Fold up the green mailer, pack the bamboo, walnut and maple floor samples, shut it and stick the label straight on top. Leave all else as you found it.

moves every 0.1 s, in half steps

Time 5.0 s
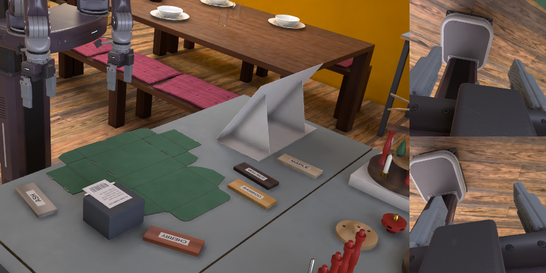C527 R392669613500600501458501409094e380549639 L444678682500600499457499410094e428560714

R500498503 L500498503
B502498495
B509491482
B517483464
B524475448
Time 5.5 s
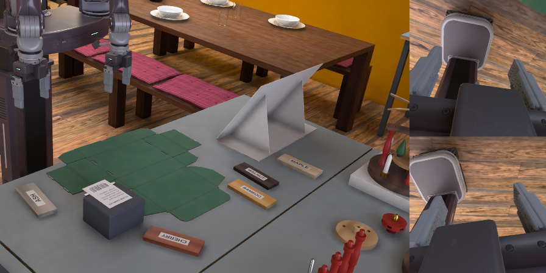C527 R386669607500600500452500412094e377549634 L442678672500600499451499413094e429560706

B528469437
B530466432
B529468435
B526472442
B520479456
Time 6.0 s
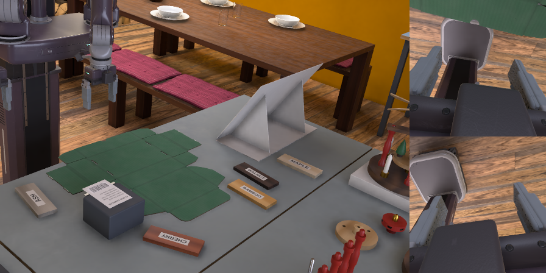C527 R363670583500600501433501425094e360549614 L433678634500600500433500426094e427560673

B512487473
hold
L501498507
hold
hold
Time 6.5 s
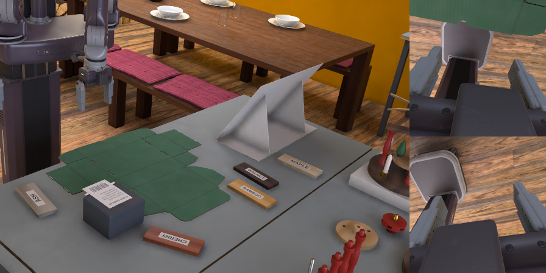C527 R359669582500600501431500428094e356548611 L431678631500600499431499428094e426560666

hold
hold
hold
hold
hold
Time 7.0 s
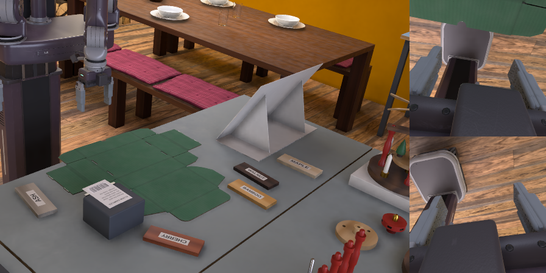C527 R359669581500600501431501428094e356549610 L430678631500600499431500428094e426560666

hold
hold
R500506503e500508500 L498506501e500508500
R500520503e500524500 L500522503e500524500
R500534503e500538500 L501536504e500538500
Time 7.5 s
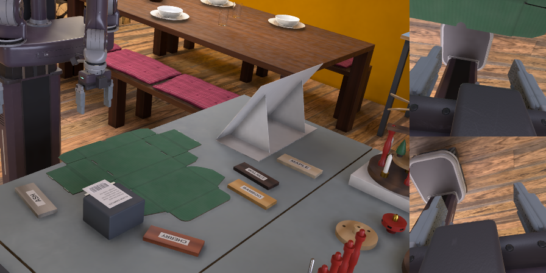C527 R359673582500600501431501428094e356551610 L430681631500600499431500428094e426562666

R500538503e500542500 L501538502e500540500
R500532503e500534500 L501530502e500534500
Re500518500 L500516503e498518501
R500502503
hold
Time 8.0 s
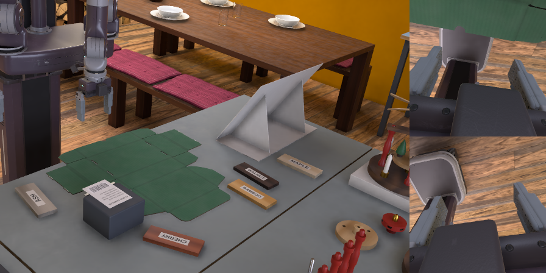C527 R359678582500600501431501428094e356557610 L430687631500600499431499428094e426569666

L500498503
hold
R504500502 L503498500
R521502501 L518502501
R546506497499500498500 L542504498
R584514491 L578510495497500500500
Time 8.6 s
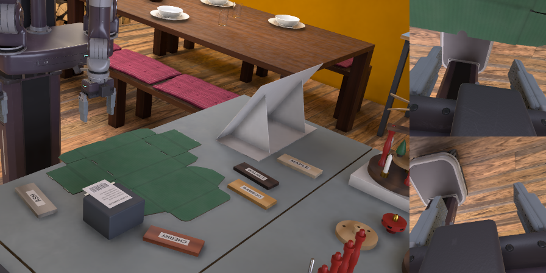C527 R363679581500600501431501428094e359558610 L434687630500600499431499428094e428569666

R619522486498500497500 L609514491496500498500
R637526484496500495500 L628518489496500498500
R645528484498500494500 L636518486496500495500
R645526484498500494500 L637518487496498495500
R640526485498500494500 L633516488495498496500
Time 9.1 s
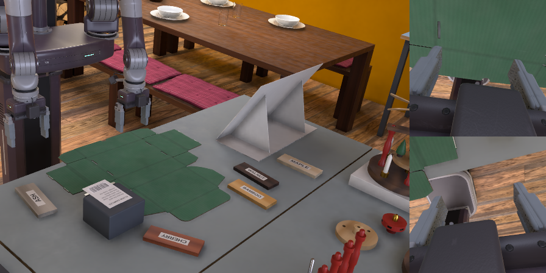C527 R397686577502600499431501428094e380567606 L466692627501600496431498428094e447577665

R645526484497500492500 L635516489495500496500
R643526485 L635516489496500495500
R643526485498500494500 L630516488496500495500
R642526484498500494500 L620516488496500495500
R639526483497500492500 L592512492
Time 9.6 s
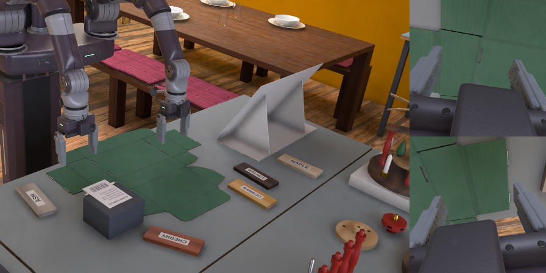C527 R434693572505600498431502428094e400582606 L500696623503600493431497428094e465591667

R632524484 L562506495498500497500
R600518488496500495500 L530500497
R566512494
R532504495
L497498502
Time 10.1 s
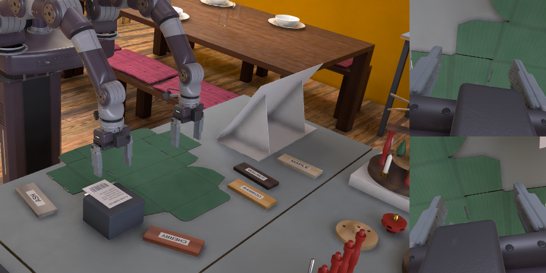C527 R457698570507600496431502428094e411596607 L509697623504600492431497428094e469596667

R500498500
hold
hold
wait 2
R497496502 L497496502
hold
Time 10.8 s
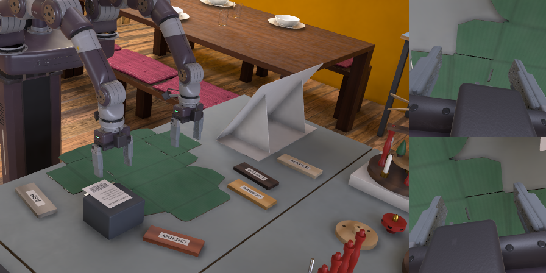C527 R457698570508600496431502428094e411596607 L508697623504600492431498428094e469596667

hold
hold
R497522500500500497500 L497522500498500501500
R497544500 L496546498
R498558501502500499500 L496560498
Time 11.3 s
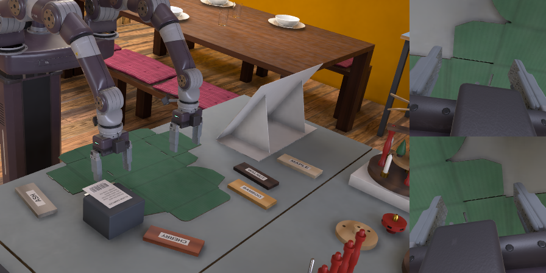C527 R456704570509600496431503428094e411599606 L508703622504600492431497428094e469600667

R501554502 L499554498
R500544503 L498542501
R498526501 L498526501
R497510502
L498504501
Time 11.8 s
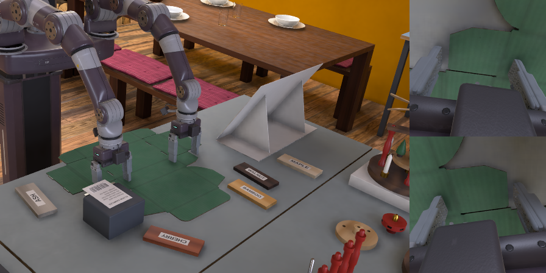C527 R457711570509600496431503428094e412607605 L508711622504600492431497428094e470608665

hold
hold
R502506509 L493504498
R505506514 L488504491
R508506517 L484504489
R508504514498500501500 L487504490500498500500
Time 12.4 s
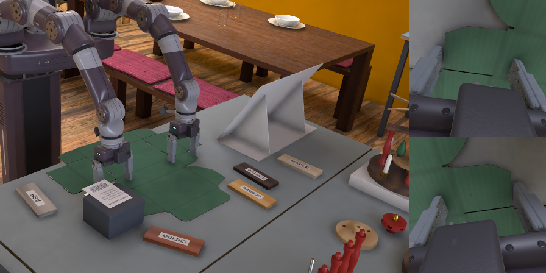C527 R458711571509600496431503428094e413607606 L507711621504600492431497428093e469608665

R506504511493500508500 L491502495507500492500
R506502511485500514500 L491500495515500486500
R506500511484498515500 L491498495518500484500
R507498512485498514500 L491498495515500486500
R507498512489498511500 L491496492511500489500
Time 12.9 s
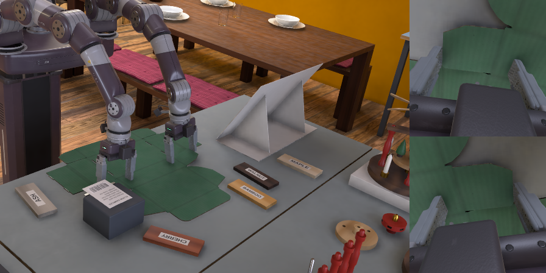C527 R458709571498599484431487428094e416607610 L506709621515599503432513428094e465608661

R508494514490498510500 L491494492510500490500
R508492514493498508500 L490490490507502492500
R508490514 L490488490
R510490513 L491490492
R505492509505500494500 L494492495494500505500
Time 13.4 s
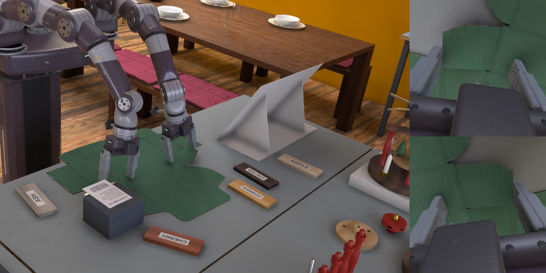C527 R459707572491597478433478429094e418606613 L505707620521597510432522429094e462607659

R495498496515500486500 L503498508485500514500
R482508484524500479500 L516506521479500522500
R481522482524500476500 L516522521476498524500
R487532490521502478500 L509532511478498520500
R493526498513502487500 L501526504486500511500
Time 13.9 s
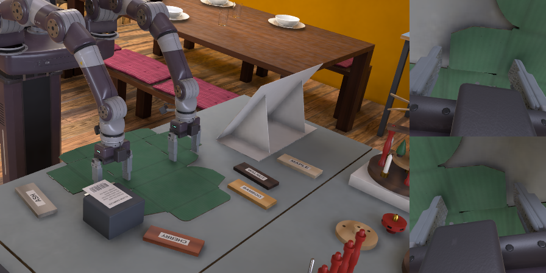C527 R456711569506600494431500427094e412606605 L508711623506600494431500427094e470607665

hold
hold
hold
R506498511507500492500 L491498495493500508500
R515490519512500486500 L482488486485500514500
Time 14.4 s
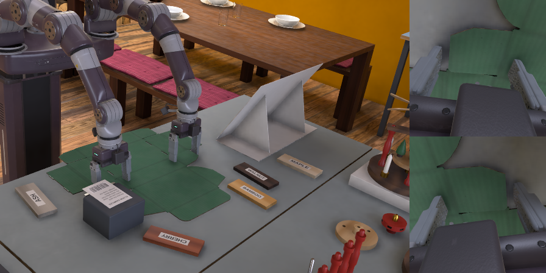C527 R456711570510599498431505428094e411607604 L508711622503599490431495428094e471607666

R516480521511500484500 L481478485483500511500
R511472517506500485500 L486470488484498505500
R511460517507502482500 L486458488484498505500
R513456520508502481500 L482454486481498508500
R516454523511502481500 L479456483479498509500
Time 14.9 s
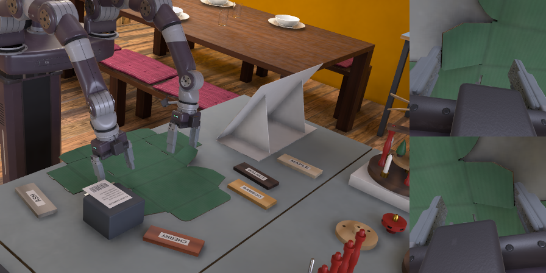C527 R460703573524597504432520429094e408598604 L505703619497597476432480429094e471599669

R517454522511502481486 L481454482479498509486
R516456521510502480500 L481456482479498509500
R513462520510502480479 L481462485480498510474
R512472519514502482500 L481472485480498513500
R515482519515500483480 L482480484481500515480
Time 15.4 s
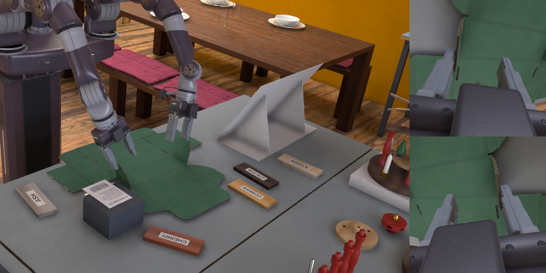C527 R464693578540591512436537433060e405592605 L500693615489591459436462433061e470592673

R518496519513500487500 L481494482487500513500
R518508524510500490490 L478506479492500509489
R522518528506500495500 L473518475
R525524529 L470526475497500502500
R525532529498500501500 L470532475500500500500
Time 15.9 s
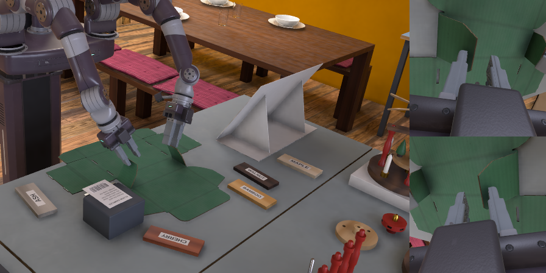C527 R470696584546587519439547436030e407596605 L495695608483586453439453436029e470596671

R522536526497500502500 L474536477503500498500
R517536522497500502500 L481536482502500496500
R512534516497500502500 L485536487502500496500
R507530512 L489530493
R503520508 L492520496
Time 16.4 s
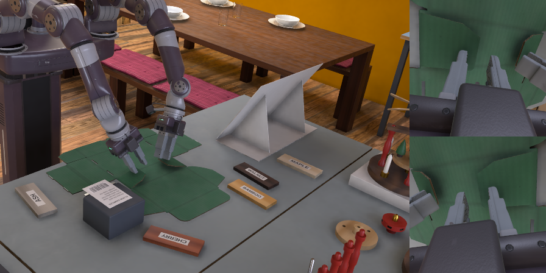C527 R474705589544588517438544435030e411603608 L490705604485588455438456435029e467603666

R500496503 L498496501
R497472500 L502470506
R491450492497500502500 L509450511503500498500
R483440485494500505500 L513442517506500495500
R477434480491500507500 L517434522510500490500
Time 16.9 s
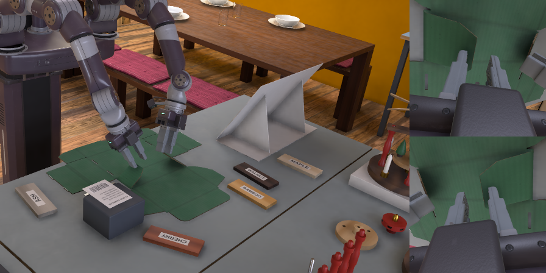C527 R473698587543589515437541434030e410596609 L492698605487589456437458434029e467597668

R470434481488500514525 L517434532514500489525
R435438492490498523500 L506440566524504492500
R398450509493494533530 L488450605535506496537
R372476528497494538500 L469474626539506498500
R365500541499494538515 L452500631538506501515
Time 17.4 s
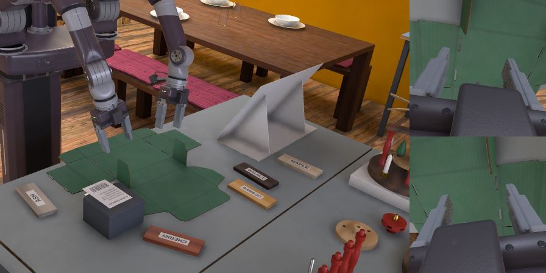C527 R454685587523597509433522429074e403578612 L491685625492597477433478429074e463579674

R370522551501496537500 L443522628537504502500
R378532554501496534505 L439532621534504501505
R393538561500498526500 L437538605526502500500
R410540560498498517500 L436540590519502498500
R435532550499498511500 L448532563512502499500
